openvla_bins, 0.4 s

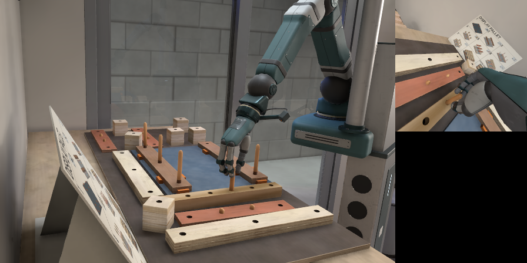R 93 100 947, -5 97 24, -72 13 -69, 18, tips 15 30 124, 24 63 126, 7 63 126. Base. Camera 414, 5 -97 -24

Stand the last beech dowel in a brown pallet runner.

128 128 128 128 128 128 5 128 134 129 128 120 128 128 122 128 128 128 128
